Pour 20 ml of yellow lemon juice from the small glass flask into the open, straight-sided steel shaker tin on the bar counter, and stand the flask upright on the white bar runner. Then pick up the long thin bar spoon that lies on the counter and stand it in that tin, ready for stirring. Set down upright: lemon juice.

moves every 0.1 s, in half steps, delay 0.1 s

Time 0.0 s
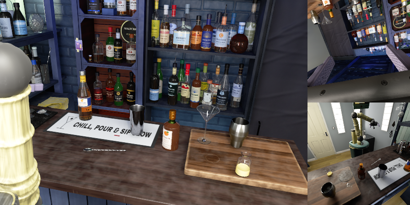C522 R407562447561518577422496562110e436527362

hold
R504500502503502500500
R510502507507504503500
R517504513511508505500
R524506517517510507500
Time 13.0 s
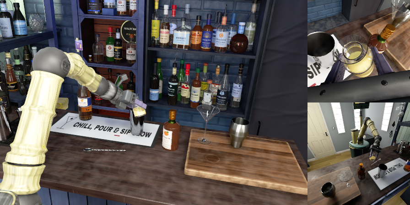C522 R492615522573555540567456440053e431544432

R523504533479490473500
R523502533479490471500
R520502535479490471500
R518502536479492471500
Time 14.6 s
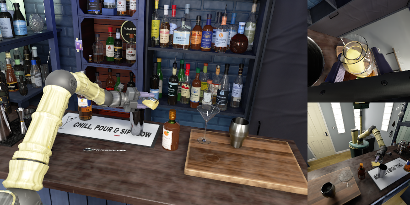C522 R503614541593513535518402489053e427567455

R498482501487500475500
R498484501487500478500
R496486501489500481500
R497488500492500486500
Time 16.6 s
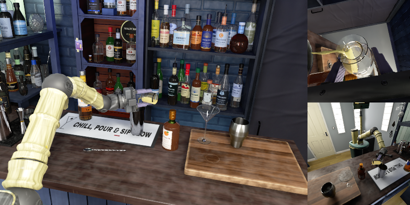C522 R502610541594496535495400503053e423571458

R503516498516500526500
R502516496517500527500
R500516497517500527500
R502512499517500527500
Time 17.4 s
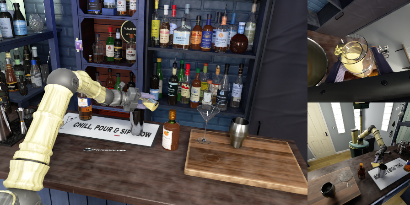C522 R503617541590524537533408479053e430565453

R492500481511502519500
R494498485507502510500
hold
R498500501
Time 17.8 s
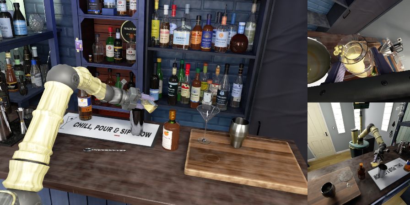C522 R502617538587533537545416470053e431561449

hold
hold
hold
hold
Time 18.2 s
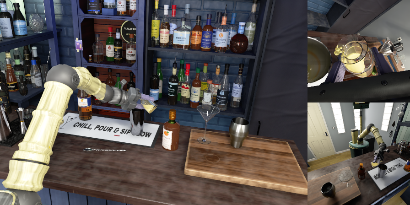C522 R502617538587533537545416470053e431561450

R500496497
hold
hold
hold
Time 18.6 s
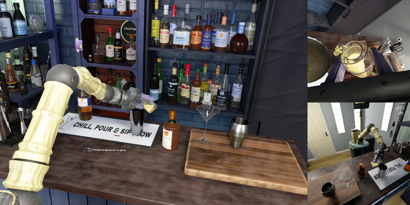C522 R502617538587533537545416470053e431560449

R497498495503500505500
R493496487507502510500
R489496478510504515500
R484498474513506518500
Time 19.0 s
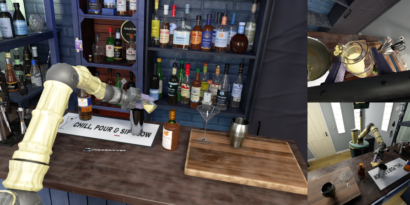C522 R501617537586535537547418468053e431559448

R481496470518508522500
R478496466521510527500
R472500471521510529500
R462508481521508529500
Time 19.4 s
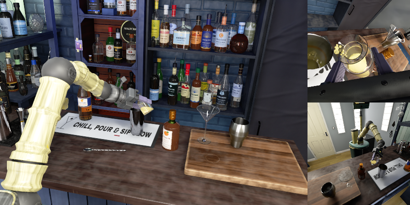C522 R497617531581544538558432455053e431552442

R450518496523506528500
R441528507524506530500
R429538521524504530500e495502503
R423546533524502530500
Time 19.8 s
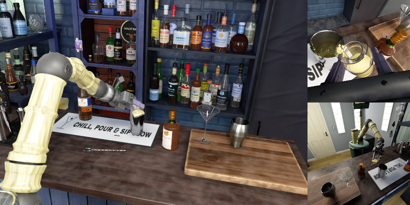C522 R487620529572555542568455442053e429549438

R417552542524502527500
R413554547523502525500
R411554551522502524500
R414554549518500522500
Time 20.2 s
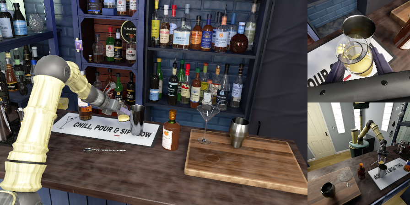C522 R469632538561560551574481435053e426552442

R418554546513500515500
R423550543510500510500
R437548535506500505500
R456544524502500503500e485536528
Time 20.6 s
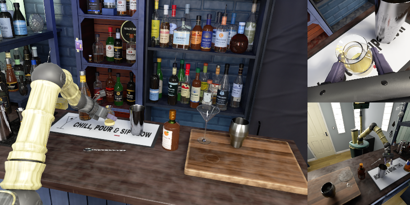C522 R451644548554562557574497433053e419561450

R477538512
R492528503501500502500
R499516498
hold
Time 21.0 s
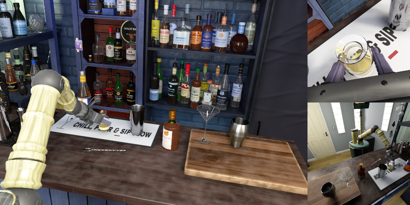C522 R445653552553562558574500433053e416567455

hold
hold
hold
R500500500
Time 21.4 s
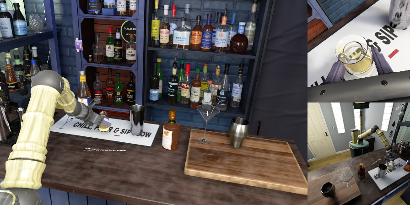C522 R445653552553562558574500433053e416568456

R500504500
R500508500
R500510500
R502510499
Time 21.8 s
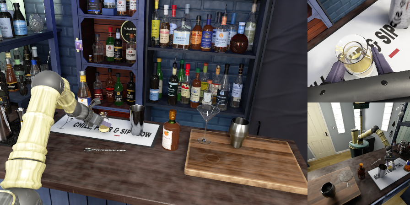C522 R445655552553562558574500433053e416568456

R500510497
R499498498
hold
hold
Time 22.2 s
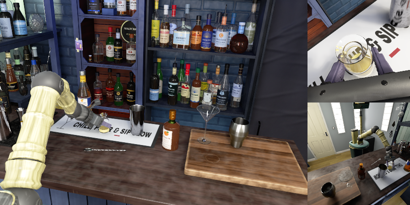C522 R445655552553562558574500433053e415569456

R502498499
hold
hold
R499500498500500500527
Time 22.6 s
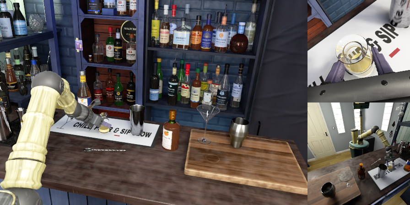C522 R445655552553562558574500433053e415569456

hold
hold
hold
hold
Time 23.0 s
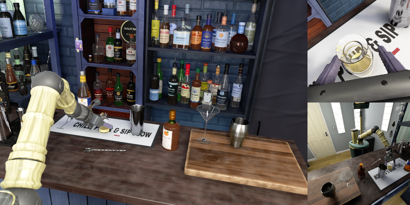C522 R445655552553562558574500433080e415569456

R502498499
hold
hold
R500500500
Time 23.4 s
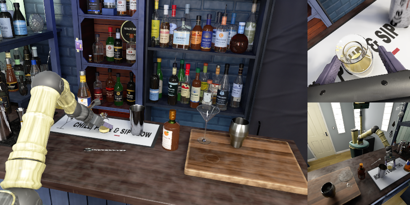C522 R445655552553562558574500433080e415569456

hold
hold
R500500500
hold
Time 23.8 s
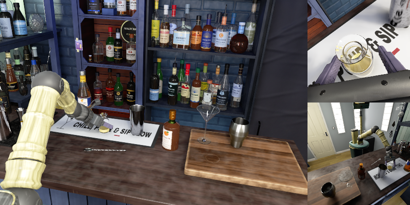C522 R445655552553562558574500433080e415569456

hold
R493488493
R486476483
R476458473
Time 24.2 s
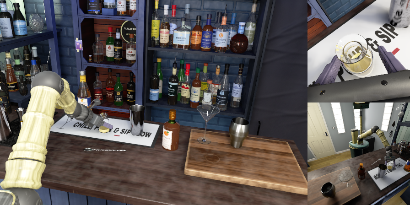C522 R444654551553562558574500433080e415567455

R472448464
R473438448497504507500
R481436435493510515500
R500452431489514523500
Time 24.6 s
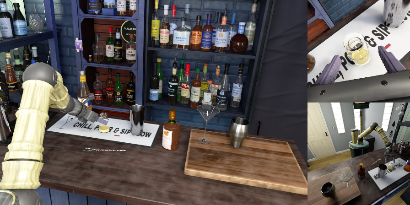C522 R439644543552563557574501432080e413558448

R517474434487516529500
R525486443485518530500
R529490445483518532500
R529494447483518532500
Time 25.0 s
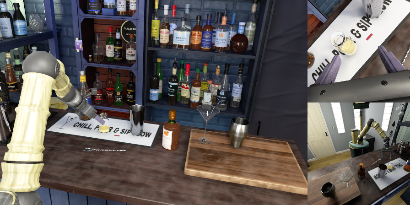C522 R441637529544577546565508424080e421547437

R531494451485518530500e563486475
R532494455485518530500e563492477
R533496457486518532460
R535498463486518532500
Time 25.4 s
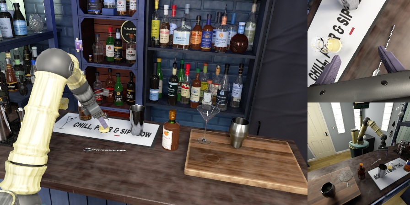C522 R447635519530590531551512415080e434544431

R536500467485518530500
R537502473485518530500
R538504478485518530500
R540504481485518530500
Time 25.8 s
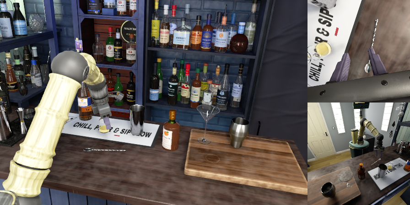C522 R455635511511598518536513408040e446545429

R543506484485518530500
R543506489485518530500
R542508490487518529500
R537520490487518529500
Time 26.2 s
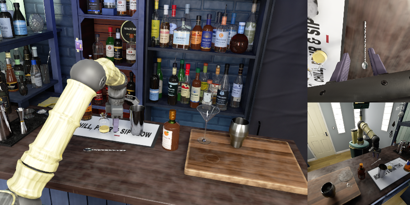C522 R464636508490599506521508403040e458552430

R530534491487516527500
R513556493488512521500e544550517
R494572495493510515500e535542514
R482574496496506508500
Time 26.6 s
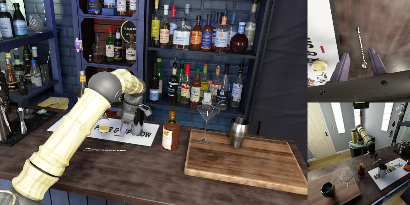C522 R470646506470595499507501400040e470564435

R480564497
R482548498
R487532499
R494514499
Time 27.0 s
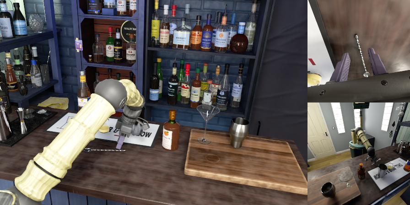C522 R466659505468595498505500400040e471568437

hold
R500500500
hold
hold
